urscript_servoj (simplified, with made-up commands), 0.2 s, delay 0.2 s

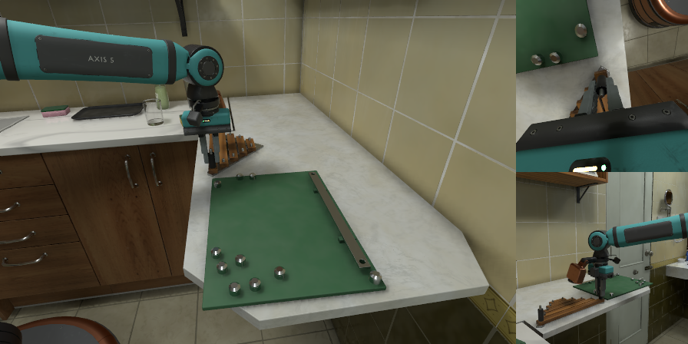R joints -4 -1 101 0 79 -63, 649 37 956, 1 0 -100, -91 40 -1, 16. Camera 424 -580 1270, 44 75 -49, 85 -52 -3
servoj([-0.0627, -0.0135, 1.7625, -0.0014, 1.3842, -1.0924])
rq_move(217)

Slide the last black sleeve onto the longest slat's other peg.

servoj([-0.0637, -0.0137, 1.7638, -0.0012, 1.3834, -1.0914])
rq_move(192)
